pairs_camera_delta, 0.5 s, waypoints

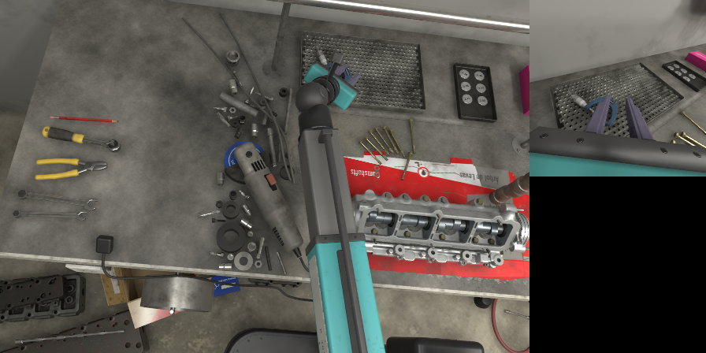R 231 -282 1150, 47 -40 78, 77 62 -15, 34. Camera 1941, 10 -35 -93

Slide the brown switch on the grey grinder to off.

position x=-58 y=+65 z=-67 rotation rx=-1.3 ry=+1.6 rz=+5.6 grip=+6
